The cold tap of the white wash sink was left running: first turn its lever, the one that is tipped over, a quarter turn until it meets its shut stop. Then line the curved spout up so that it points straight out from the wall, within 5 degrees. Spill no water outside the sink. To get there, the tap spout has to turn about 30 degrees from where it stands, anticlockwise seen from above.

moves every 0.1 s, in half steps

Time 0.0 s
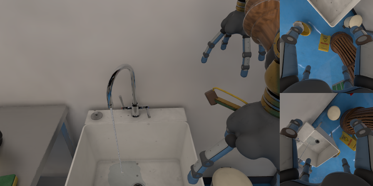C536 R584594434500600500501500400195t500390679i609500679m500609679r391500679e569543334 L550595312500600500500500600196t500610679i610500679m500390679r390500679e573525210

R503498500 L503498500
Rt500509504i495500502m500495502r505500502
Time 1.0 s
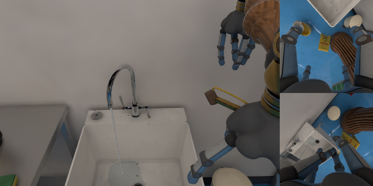C536 R584594435500600500501500400000t500524663i537505690m499537690r463504690e569543334 L550595312500600500500500600196t500610679i610500679m500390679r390500679e573525210

Rt500490507i491496469m501490469r509497469
Rt500484510i498496449m501498449r502497449
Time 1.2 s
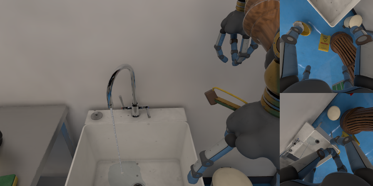C536 R584594435500600500501500400000t500522665i525502668m499532674r475501668e569543334 L550595312500600500500500600196t500610679i610500679m500390679r390500679e573525210

Rt500481512i506497456m501501457r494498456
Ri505499476m501499471r495499476
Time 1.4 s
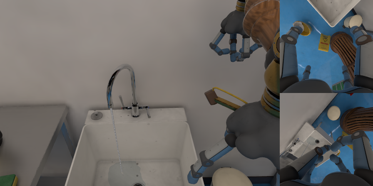C536 R584594435500600500501500400005t500505676i530500637m500530639r470500637e569543334 L550595312500600500500500600196t500610679i610500679m500390679r390500679e573525210

Rt500491505i506499496m500504489r494500496
Ri503500497m500504494r497500497
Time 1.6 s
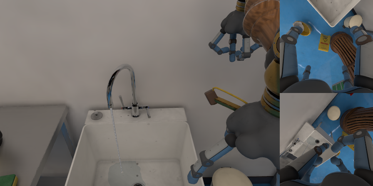C536 R584594435500600500501500400012t500501678i531500635m500532636r469500635e569543334 L550595312500600500500500600196t500610679i610500679m500390679r390500679e573525210

Rm500502496
R493512502499502504500i501500497e501484496
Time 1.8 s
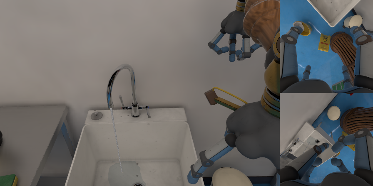C536 R584594435500600500500500400015t500500679i534500632m500534632r466500632e569543334 L550595312500600500500500600196t500610679i610500679m500390679r390500679e573525210

R477530503499508510500e504466493
R458548507498514514500e501484496
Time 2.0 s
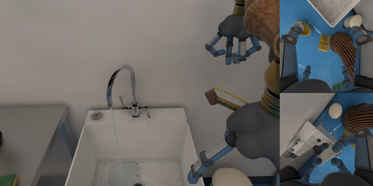C536 R580599435496600499496499400015t500500679i534500632m500534632r466500632e569539334 L550595312500600500500500600196t500610679i610500679m500390679r390500679e573525210

R446564510499516518500e499514504
R441572513499518521500e497526506
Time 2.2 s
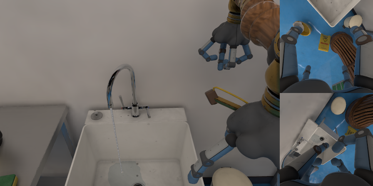C536 R573606437489599498490497400015t500500679i534500632m500534632r466500632e569540335 L550595312500600500500500600196t500610679i610500679m500390679r390500679e573525210

R439574511498518523500e496532507
R439572511498518523500
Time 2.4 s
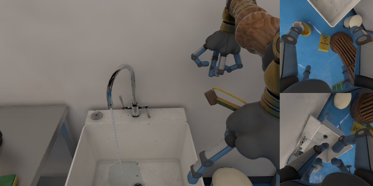C536 R566614438481598498484495401015t500500679i534500632m500534632r466500632e569543336 L550595312500600500500500600196t500610679i610500679m500390679r390500679e573525210

R442572511498518523500
R444574510498518523500
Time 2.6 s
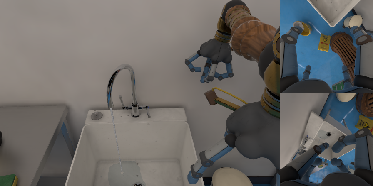C536 R561621439475597498479493402015t500500679i534500632m500534632r466500632e568546337 L550595312500600500500500600196t500610679i610500679m500390679r390500679e573524210

R441568510499518521500
R442568511499518521500
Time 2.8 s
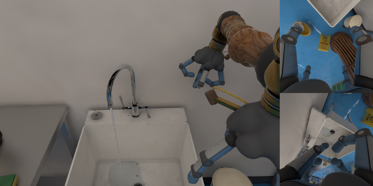C536 R552630441467594499472489405015t500500679i534500632m500534632r466500632e568548338 L550595312500600500500500600196t500610679i610500679m500390679r390500679e573524210

R444570510498518523500
R444570510498518523500
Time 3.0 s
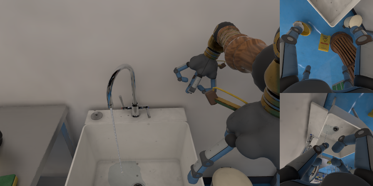C536 R545638442459591500467486407015t500500679i534500632m500534632r466500632e568551340 L550595312500600500500500600196t500610679i610500679m500390679r390500679e573524210

R444568510499518521500
R445566511499518521500
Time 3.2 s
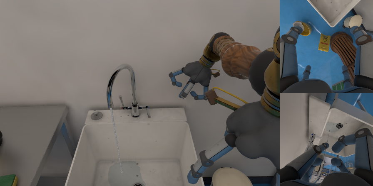C536 R538646443453588502462482409015t500500679i534500632m500534632r466500632e568554341 L550595312500600500500500600196t500610679i610500679m500390679r390500679e573524210

R446566510499516521500
R446566510500516520500
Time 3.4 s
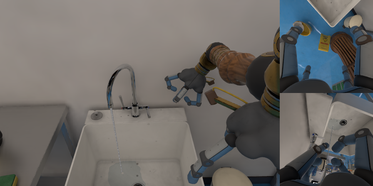C536 R532653445447585505458478412015t500500679i534500632m500534632r466500632e568557343 L550595312500600500500500600196t500610679i610500679m500390679r390500679e573524210

R446564510500518520500
R448564508498518520500
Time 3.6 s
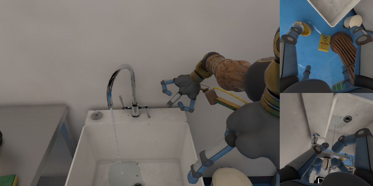C536 R526660446442581508454475415015t500500679i534500632m500534632r466500632e568561345 L550595312500600500500500600196t500610679i610500679m500390679r390500679e573524210

R448564508498516520500
R455558507500514517500
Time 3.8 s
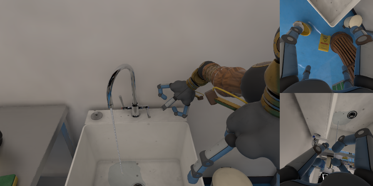C536 R519667447437577510451470418015t500500679i534500632m500534632r466500632e568565347 L550595312500600500500500600196t500610679i610500679m500390679r390500679e573524210

R465546505500512514500
R477526503499508510500
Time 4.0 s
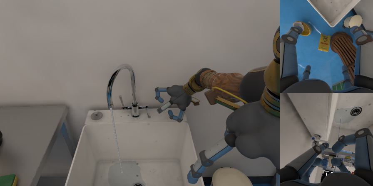C536 R516672448434574512449468420015t500500679i534500632m500534632r466500632e569569348 L550595312500600500500500600196t500610679i610500679m500390679r390500679e573524210

R493508502500504506500
hold
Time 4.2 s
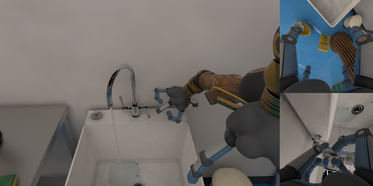C536 R515672448433573513449467421015t500500679i534500632m500534632r466500632e569570348 L550595312500600500500500600196t500610679i610500679m500390679r390500679e573524210

R504498498
hold
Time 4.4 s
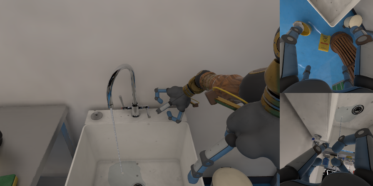C536 R515672448433573513449467421015t500500679i534500632m500534632r466500632e569570348 L550595312500600500500500600196t500610679i610500679m500390679r390500679e573524210

hold
hold
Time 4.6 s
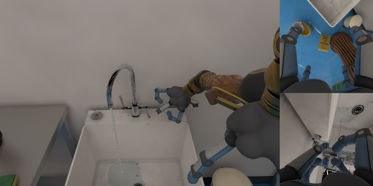C536 R515672448433573513449467421015t500500679i534500632m500534632r466500632e569570348 L550595312500600500500500600196t500610679i610500679m500390679r390500679e573524210

R503496500
hold
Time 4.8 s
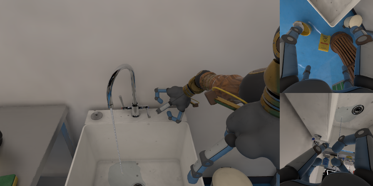C536 R515672448433573513449467421015t500500679i534500632m500534632r466500632e569570348 L550595312500600500500500600196t500610679i610500679m500390679r390500679e573524210

hold
R501500499
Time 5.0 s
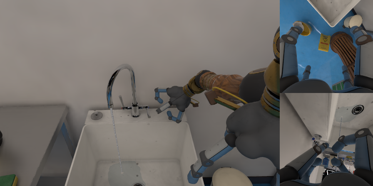C536 R515672448433573513449467421015t500500679i534500632m500534632r466500632e569570348 L550595312500600500500500600196t500610679i610500679m500390679r390500679e573524210

R494514503
R485528507
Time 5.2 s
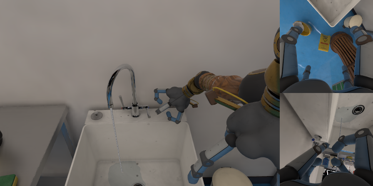C536 R515673448433573513449467421015t500500679i534500632m500534632r466500632e569571349 L550595312500600500500500600196t500610679i610500679m500390679r390500679e573524210

R473538508
R468540505
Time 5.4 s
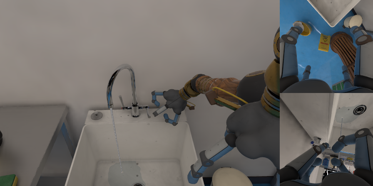C536 R510679450433573513449467421015t500500679i534500632m500534632r466500632e569573351 L550595312500600500500500600196t500610679i610500679m500390679r390500679e573524210

R466536501
R467528497
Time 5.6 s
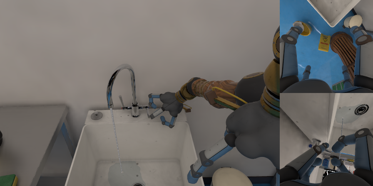C536 R506683450433573513449467421015t500500679i534500632m500534632r466500632e570576353 L550595312500600500500500600196t500610679i610500679m500390679r390500679e573524210

R470512494
R477498495
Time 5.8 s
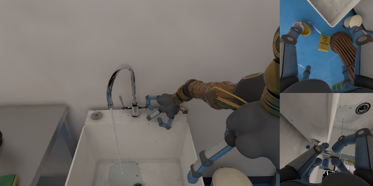C536 R504684450433573513449467421015t500500679i534500632m500534632r466500632e570577354 L550595312500600500500500600196t500610679i610500679m500390679r390500679e573524210

R487480496
R497464500
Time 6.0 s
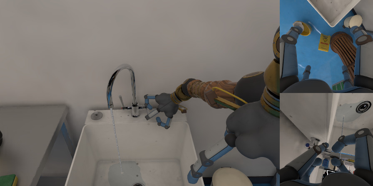C536 R502683449433573513449467421017t500497680i534500632m500534632r466500632e570576354 L550595312500600500500500600196t500610679i610500679m500390679r390500679e573524210

R502452507
R500440517t500503498
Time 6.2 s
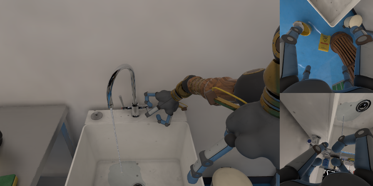C536 R502679450433573513449467421018t500497680i534500632m500534632r466500632e569573353 L550595312500600500500500600196t500610679i610500679m500390679r390500679e573524210

R498442528t500504498
R497448535t500504498
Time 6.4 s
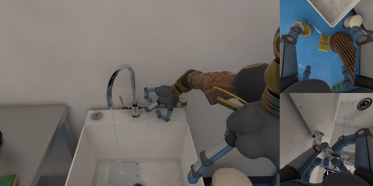C536 R502673453433573513449467421017t500498680i534500632m500534632r466500632e568570354 L550595312500600500500500600196t500610679i610500679m500390679r390500679e573524210

R497458538t500504498
R494466538t500504498
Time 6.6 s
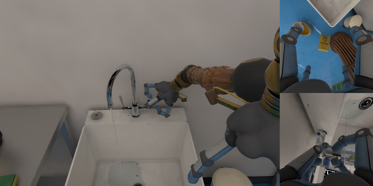C536 R502669457433573513449467421014t500500679i534500632m500534632r466500632e567568357 L550595312500600500500500600196t500610679i610500679m500390679r390500679e573524210

R492474534
R494482530 L503500497
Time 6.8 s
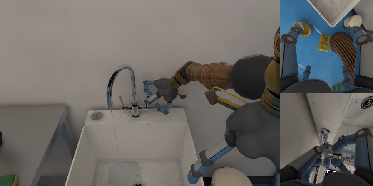C536 R502668460433573513449467421011t500503677i534500632m500534632r466500632e567567360 L550595312500600500500500600196t500610679i610500679m500390679r390500679e573524210

R496488524t500499501
R498492520t500497502
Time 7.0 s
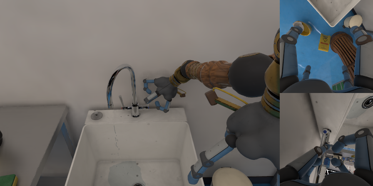C536 R501667462433573513449467421010t500505676i534500632m500534632r466500632e567567362 L550595312500600500500500600196t500610679i610500679m500390679r390500679e573524210

R499494516
Rt500493503
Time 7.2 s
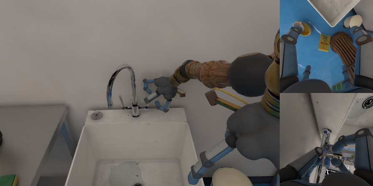C536 R501667463433573513449467421008t500507675i534500632m500534632r466500632e567567363 L550595312500600500500500600196t500610679i610500679m500390679r390500679e573524210

Rt500492504
R497492509t500493504
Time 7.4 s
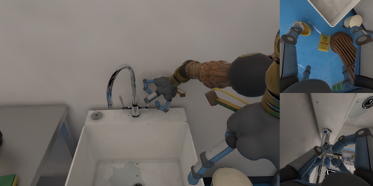C536 R501667462433573513449467421008t500507675i534500632m500534632r466500632e567568363 L550595311500600500500500600196t500610679i610500679m500390679r390500679e573524210

R500492506t500490505
R510484487t500489506
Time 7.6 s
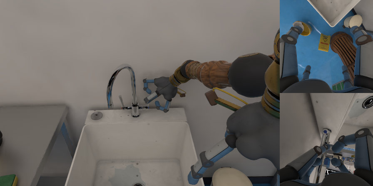C536 R501667462433573513449467421011t500504676i534500632m500534632r466500632e567567362 L550595312500600500500500600196t500610679i610500679m500390679r390500679e573524210

R518472464501500499500t500489506e499478460 L503498500
R517448442503496491500e499452438
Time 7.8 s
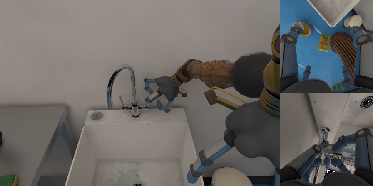C536 R503665459433573514448468421018t500496680i534500632m500534632r466500632e566565358 L550595312500600500500500600196t500610679i610500679m500390679r390500679e573524210

R508422430505494486500t500502499
R497408431507492481500t500504498 L503498494
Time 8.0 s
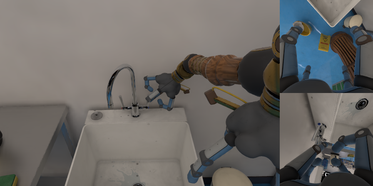C536 R504654450438577514449473418018t500497680i534500632m500534632r466500632e566558350 L550595312500600500500500600196t500610679i610500679m500390679r390500679e573524210

R484406435507492479500t500504498
R472406443505494480500
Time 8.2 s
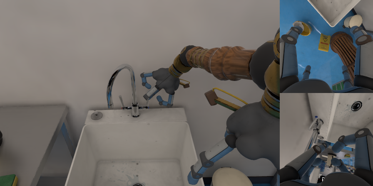C536 R502644443443581514449479416016t500499679i534500632m500534632r466500632e567550342 L550595312500600500500500600196t500610679i610500679m500390679r390500679e573524210

R463406449507494481500
R458406454507492481500
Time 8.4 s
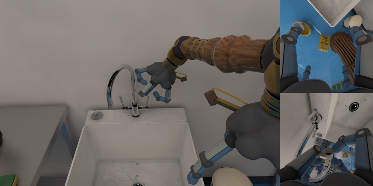C536 R497635438448584515450484415015t500499679i534500632m500534632r466500632e568542337 L550595312500600500500500600196t500610679i610500679m500390679r390500679e573524210

R454408456505492480500 L503498500
R447408457505492480500
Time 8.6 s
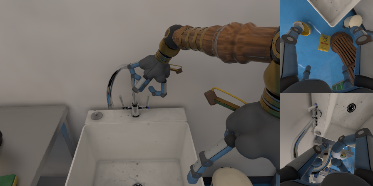C536 R492625434454588515452489413015t500499679i534500632m500534632r466500632e570536334 L550595312500600500500500600196t500610679i610500679m500390679r390500679e573524210

R441410460507494481500 L504498498
R436414466507494481500
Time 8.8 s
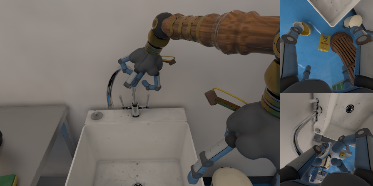C536 R485616430460590516453495412015t500499679i534500632m500534632r466500632e570532333 L550595312500600500500500600196t500610679i610500679m500390679r390500679e573524210

R431420470507492481500
R423426479505492483500
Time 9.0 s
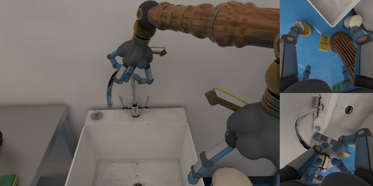C536 R477607427466593517456501410015t500499679i534500632m500534632r466500632e570530335 L550595312500600500500500600196t500610679i610500679m500390679r390500679e573524210

R420438488505494483500
R428462500505494486500
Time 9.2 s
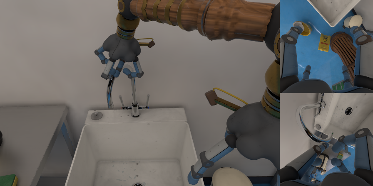C536 R470602426471594518457504410015t500499679i534500632m500534632r466500632e568531342 L550595312500600500500500600196t500610679i610500679m500390679r390500679e573524210

R438486513504494490500
R448502520501496493500
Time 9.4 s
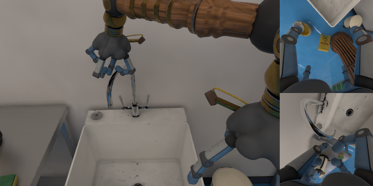C536 R462601428477595520460509409015t500500679i534500632m500534632r466500632e566533352 L550595312500600500500500600196t500610679i610500679m500390679r390500679e573524210

R461520526501496493500
R472534532503494494500
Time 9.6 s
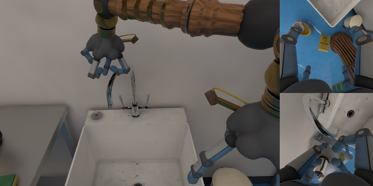C536 R458602430480596521461511409015t500500679i534500632m500534632r466500632e564535363 L550595312500600500500500600196t500610679i610500679m500390679r390500679e573524210

R485542530503494494500
R492538526501496496500
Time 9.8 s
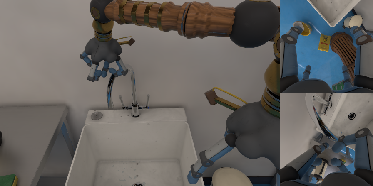C536 R456608435483596522463515408015t500499679i534500632m500534632r466500632e564539374 L550595312500600500500500600196t500610679i610500679m500390679r390500679e573524210

R500526514499498499500
hold
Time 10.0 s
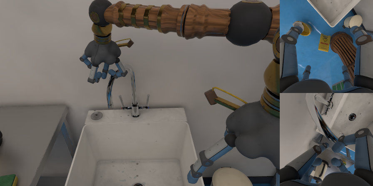C536 R455610436484596522464515408015t500499679i534500632m500534632r466500632e565542382 L550595312500600500500500600196t500610679i610500679m500390679r390500679e573524210

hold
hold
